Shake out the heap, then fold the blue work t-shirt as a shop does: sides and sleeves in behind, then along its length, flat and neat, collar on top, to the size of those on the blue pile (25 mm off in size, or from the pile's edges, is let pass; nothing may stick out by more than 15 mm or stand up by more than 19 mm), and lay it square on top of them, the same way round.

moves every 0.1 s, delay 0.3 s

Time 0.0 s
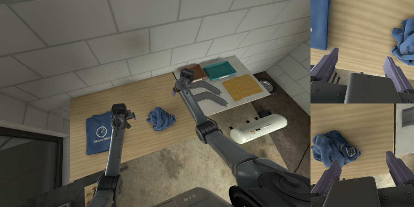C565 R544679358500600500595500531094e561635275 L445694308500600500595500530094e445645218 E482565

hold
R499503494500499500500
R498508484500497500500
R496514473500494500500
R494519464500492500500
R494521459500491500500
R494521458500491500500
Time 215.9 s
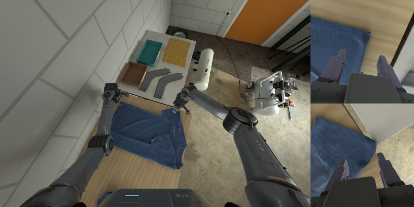C569 R542714322502600501562498578060e584609274 L423710340500600500533500594065e430637252 E500569

R499498503499482500500 L498505501
R498498504500482500496 L498505501500500500495
R499498504500482500500 L499504501
R499498504499482501497 L499503501500500500495
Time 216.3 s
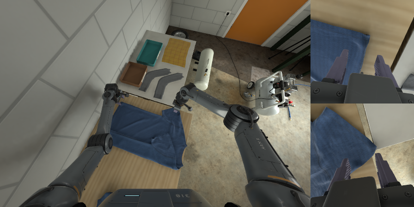C569 R541713324502600501538499592052e583606276 L423713341500600500533500594055e429636253 E500569

R499499504499483500500 L500502500
R498499504500486500500 L500501500
R498500502500489500500 L500501500
R500500502500492500500 L500501500
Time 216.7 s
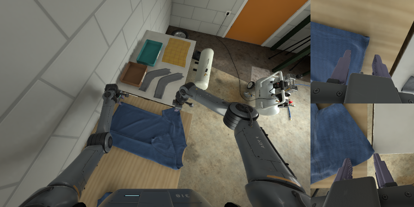C569 R541712326501600500511500599045e581604278 L423714341500600500533500594045e429636254 E500569

R500500502500496500500
hold
hold
R500500500500500500500
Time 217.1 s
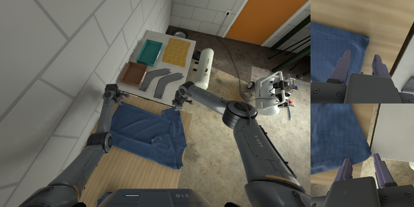C569 R540712326501600500499500600045e580603278 L423714341500600500533500594045e429636254 E500569

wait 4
R497504500500498500500 L500503501
R494509499500496500500 L500508501
R491513499500494501500 L499511501
R491516499500493501500 L499514501
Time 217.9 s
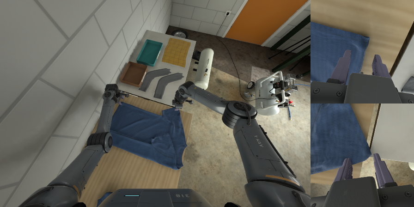C569 R540713326501600500498500600045e579604279 L423715342500600500533500594045e429635255 E500569

R492519500500493500500 L499516501
R493520501500493500500 L499516500
R495519501500495501500 L499516500
R498518501500497500500 L500517500
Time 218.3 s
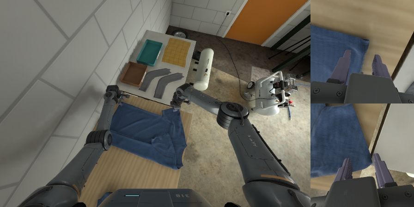C569 R536720326500600500488500599045e572607278 L422721342500600500533500594045e429633258 E500569

R499515501500498500500 L500513501
R499510501 L500508501
R501505500500499500500
L501501500
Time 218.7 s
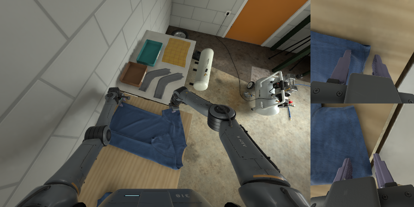C569 R535727327500600500482500598045e564611277 L422728342500600500533500594045e428629263 E500569

hold
hold
hold
hold
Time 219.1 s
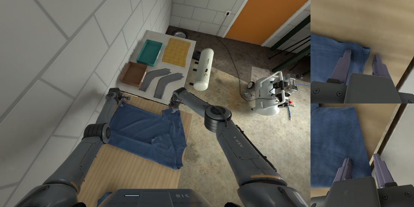C569 R535729327500600500481500598045e563612277 L422729342500600500533500594045e428628264 E500569

hold
R500501499
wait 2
R501501498500500500485 L499501498500500500484
R501501496500500500470 L499501496500500500469
R501501495 L499501495
R501501495500500500460 L499500495500500500460
R501501496501500500490 L499500496500500500490
R501501496501500500492 L499501497500500500493
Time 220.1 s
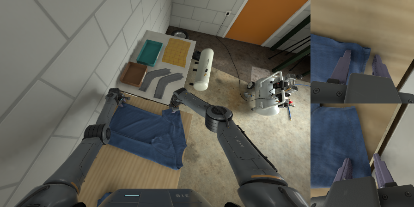C569 R535729326500600500481500598038e565612277 L422729341500600500533500594036e428630262 E500569

R501501496500500500495 L498501496500500500495
R501501496 L498501495
R500502496
hold
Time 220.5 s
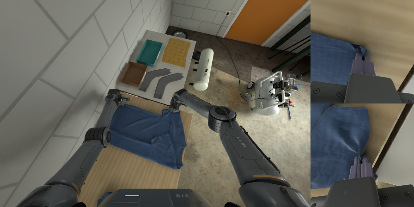C569 R536729324500600500481500598004e568612276 L421729340500600500533500594016e428632259 E500569

hold
R500495498501502500500 L500498499501500500500
R499488496501503500500 L500495498502500499500
R499482495502504500500e521489503 L500493497502499499500
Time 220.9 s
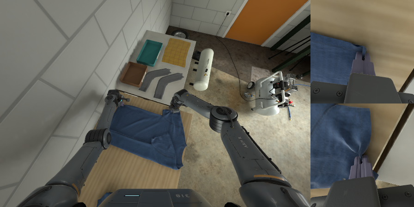C569 R536729323500600500481500598003e568612276 L421729339500600500533500594003e428633258 E500569

R497477495503506500500 L498491498503499499500
R498476493503507501500 L498491498503500499500
R497477491503506501500 L498491495502500499500
R496479490503506500500 L498491495503500499500
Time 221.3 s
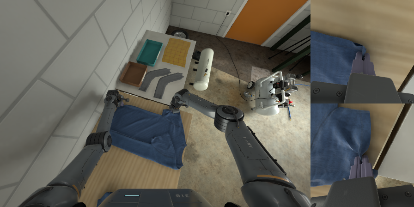C569 R535723321500600503486497599003e577608277 L421726338501600503532497595003e429637252 E500569

R495480489502506500500 L498492495503500499500
R495482486502506500500 L498493494503500499500
R495482485503506500500 L498493494503500499500
R494483483503506500500 L497494493502500499500
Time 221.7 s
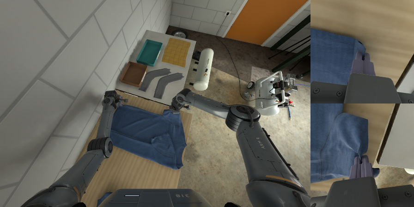C569 R534713317500600507496493600003e586605275 L420722336502600507533492594003e429640246 E500569

R493484482502506500500 L497494492502500499500
R494486481502506500500 L497494492503500499500
R494488480503505500500 L497495492
R493489480503505500500 L497495492502500500500
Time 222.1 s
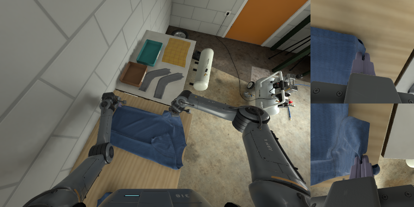C569 R531705310501599511505489599003e592604273 L419719333504599511533489594003e430643239 E500569

R492489480502506499500 L497495492503500499500
R492490478502506499500e498500501 L497496491503499499500
R492491478503505500500 L496497491502499499500
R493493478503505500500 L496497491502500499500
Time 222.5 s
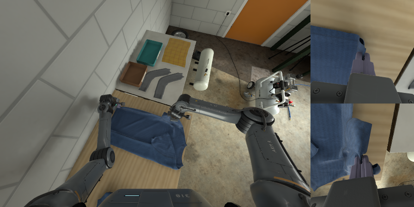C569 R528699302502599515513484598003e593604272 L417717329505599514533485593003e432645233 E500569

R492495477502506499500e492501504 L497498491503500499500
R492497477502506499500e487496509 L497499490503500499500
R492499478502505499500e485495511 L497500491503500499500
R492501477502505499500e482497510 L496500492503500499500
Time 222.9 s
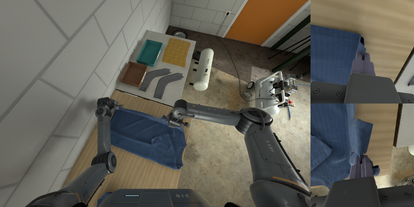C569 R525696291504598519521481596003e591605273 L416715325506598518532481593003e434647228 E500569

R491501477502506499500e479498510 L496500491
R492501476502506499500e476497510 L497500491502500500500e502502489
R492501477503506499500e473497510 L497501491503500499500e503502489
R492502477503506499500e469497510 L496501491503500499500
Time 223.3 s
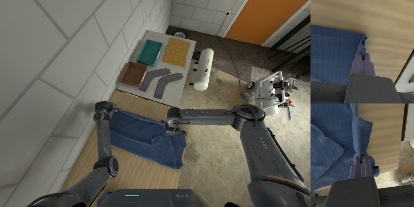C569 R521695281507597522529477593003e583603277 L414715321508597522531477592003e437648224 E500569

R492502478502506499500e468498508 L497501491503500499500
R493505478502506499500e466501505 L497502491503500499500
R493509477502506499500e464504502 L497503491503500499500
R492511478502506498500e463505500 L496504492503500499500
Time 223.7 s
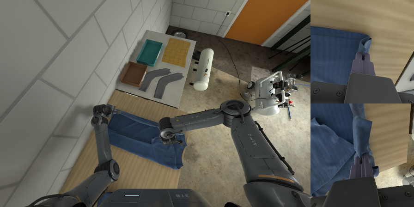C569 R517696271510596525536473589003e571602281 L413715317509596526531473591003e438649219 E500569

R493512479502507498500e462503499 L497504493503500499500
R494513481503507499500e463503497 L498505493503500499500
R494514482503506499500e465505494 L498506493503500499500
R494515483502506498500e468508491 L497506493503500499500
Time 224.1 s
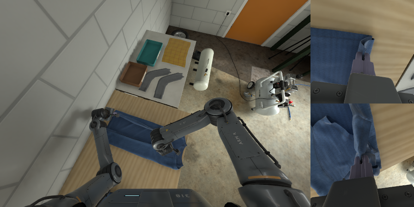C569 R514700261515595527544469585003e554604282 L411717314510595530531468590003e441649216 E500569

R494516484502507498500e472510488 L498506494503500499500
R495517486503506499500e477511488 L498506495503500499500
R496516488502505499500e482512488 L499506496
R497513492501504499500 L499505497502500500500
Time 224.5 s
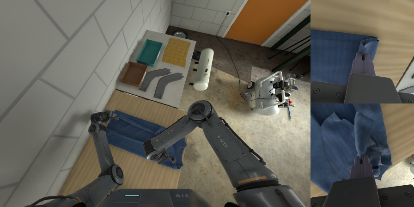C569 R511706254520594529551465579003e540607278 L410719310512593534530464588003e443648214 E500569

R498509495501503499500 L499503498
R499505497 L499502499501500499500
hold
hold
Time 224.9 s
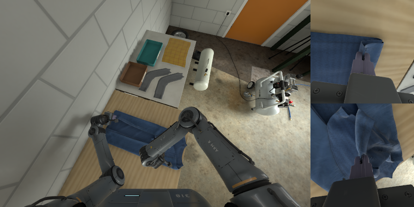C569 R510712249523592530555462574003e534612274 L409722309512592537530461587003e444649213 E500569

hold
hold
hold
hold
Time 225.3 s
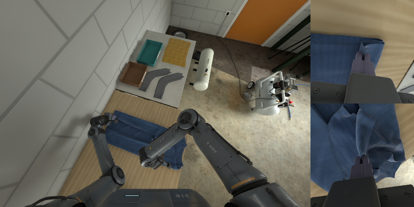C569 R509713249524592530556461573003e534612274 L409722309513592537530461587003e444649213 E500569

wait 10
R500504499501501500500 L500502500
R499509497501502500500 L500503499
R498513496501503500500 L499505498
R498515496501503500500 L499506498501500500500
R498517495501503500500e502513489 L499506499
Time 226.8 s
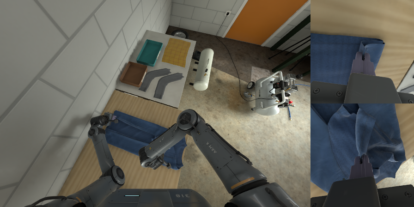C569 R509715248524592531557461572003e534613272 L409723308513592537530461587003e444649213 E500569

R499516495e506517487 L499506499501500500500
R499512496500502500500e507514490 L499505499
R500508498500502500500e505510493 L500503499
R500504499e503505496
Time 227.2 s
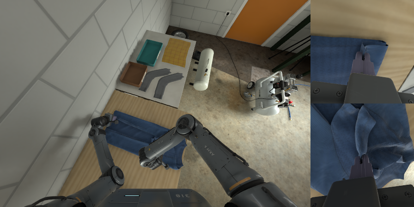C569 R508722246526591531559460570003e534619267 L409726308513592538530460587003e443649213 E500569

hold
hold
hold
hold
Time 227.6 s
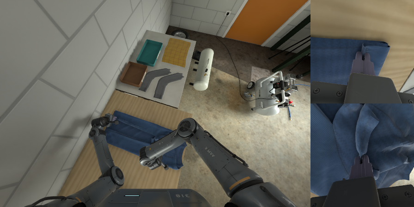C569 R508725245527591530560460569003e536622266 L409726308513592538530460586003e443649213 E500569

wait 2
R500500500500500500513 L500500500500500500513
L500500499
R499500496498500502500 L498500496
R499500491496500504500 L497500493
R500500488495500504500 L497500491
R499500488494500504500e518503502 L497499489
R498500487494500505500e521505501 L497499489
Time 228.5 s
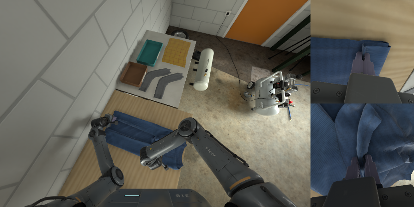C569 R508725243524593528561463570016e538622267 L408726306513592538530460587015e443649212 E500569

R500500486495500505500e520504501 L497499490
R499499485495500505500e518504500 L497498489
R499498485494500505500e519504499 L496497489
R499495486494500505500e521504498 L496496490
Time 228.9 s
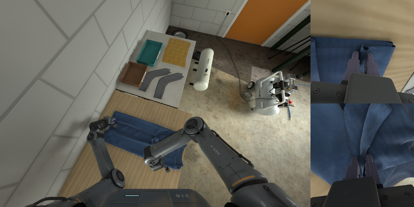C569 R508725238517596520564474573016e545623267 L407726301513592538530460586016e445649209 E500569

R499492488495500505500e519501500 L497493492
R500486491495500505500 L498487494e503499495
R500480494495500505500 L499482496e499500494
R501475497494500504500 L499476498e497500495
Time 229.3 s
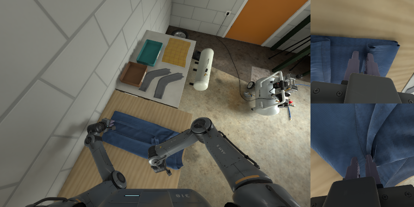C569 R507722232510599512565485574016e554624267 L405724297513592538530460586016e447648207 E500569

R502474499495500504500 L500474499e500500500
R503477500497500503500 L500477500e501500503
R503483500e499489509 L501483500e499500504
R501491499 L499491500e498500502
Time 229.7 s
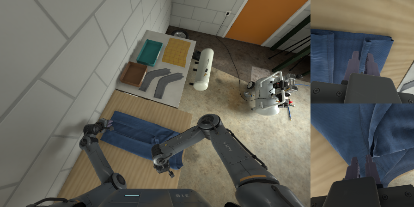C569 R507712230503600504566495575016e561620271 L405714295513592538530460587016e447648206 E500569

hold
hold
R500500500
hold
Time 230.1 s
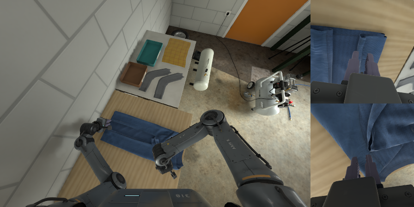C569 R508707230502600503566496575016e561617274 L405709296513592538530460587016e446648206 E500569

hold
R499500500
hold
hold
hold
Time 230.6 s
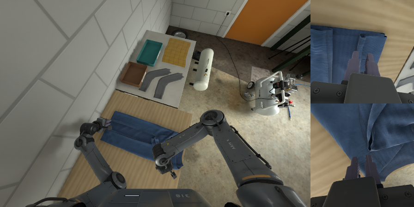C569 R508707230502600503566496575016e561617274 L405709296513592538530460586016e446648207 E500569

R503504505499503500522
R506509510498507501540
R507512512498509501540
R507511511498509501540
R503507506
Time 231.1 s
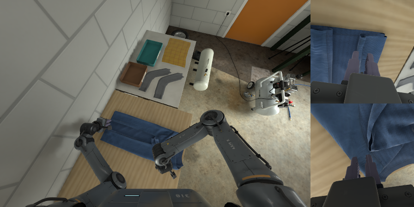C569 R509709231502600502568497573016e565616273 L405709296513592538530460586016e446648207 E500569

hold
R500500500
hold
hold
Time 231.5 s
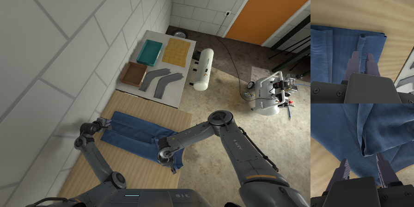C569 R511713235501600500575500566060e570616273 L405709296513592538530460586016e446648207 E500569

hold
R501500505500502501489
R503500511500503501470
R504501517499504501500
R504502520499506501460e512491504
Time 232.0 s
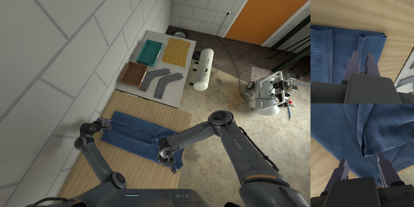C569 R511712235500600500575500566060e571616273 L405709296513592538530460586016e446648207 E500569

R505503521500506501460
R504505520500506501460
R504510519499507501473
R503514516499507502480
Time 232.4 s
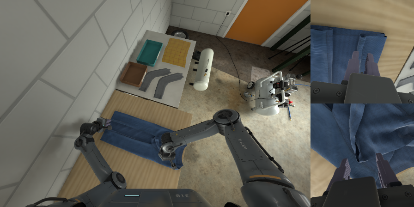C569 R513713243499600499580502560040e576612274 L405709296513592538530460586016e446648207 E500569

R502517509
R501519503500502500500
R499519500500501500500e495507497
R499518500e495506498
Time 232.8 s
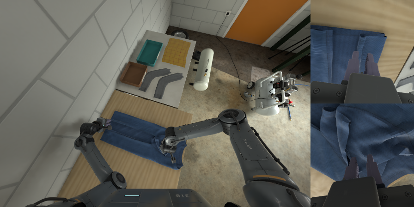C569 R514718250497600498585504552012e580613272 L405709296513592538530460586016e446648207 E500569

R500514500
R501509500
R500505500
hold
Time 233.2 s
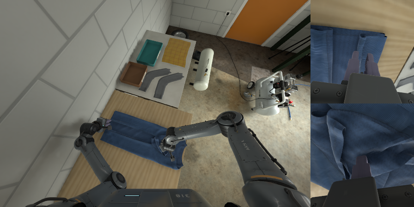C569 R514726251497600498586504551000e578616271 L405709296513592538530460586016e446648207 E500569

hold
R500500500
hold
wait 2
R500500500
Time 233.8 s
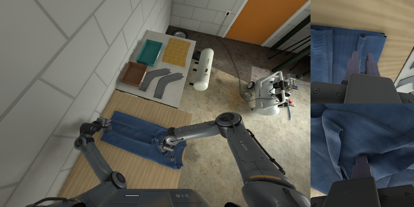C569 R514727251497600498586504551000e578616271 L405709296513592538530460586016e446648207 E500569

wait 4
R500500500500500500511
hold
hold
hold
R500501500
hold
R499501499500500500509
